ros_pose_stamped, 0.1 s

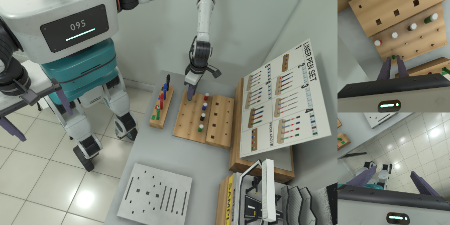R 297 -225 261, 0 0 -100, 0 -100 0, 128. L 385 335 46, 1 0 -100, 34 -94 0, 22. Base. Camera 747 -195 817, -38 41 -83, 66 75 7
right_pose: {position: {x: 0.2973, y: -0.2246, z: 0.2612}, orientation: {x: -1.000, y: 0.000, z: 0.000, w: 0.000}}
right_gripper: {position: 0.1280}
left_pose: {position: {x: 0.3847, y: 0.3353, z: 0.0460}, orientation: {x: 0.985, y: 0.175, z: 0.003, w: 0.000}}
left_gripper: {position: 0.0216}
base: {forward: 0.0000, left: 0.0000, turn_left: 0.000}

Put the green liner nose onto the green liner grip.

right_pose: {position: {x: 0.2974, y: -0.2245, z: 0.2615}, orientation: {x: -1.000, y: 0.000, z: 0.000, w: 0.000}}
left_pose: {position: {x: 0.3837, y: 0.3355, z: 0.0310}, orientation: {x: 0.985, y: 0.175, z: 0.003, w: 0.000}}
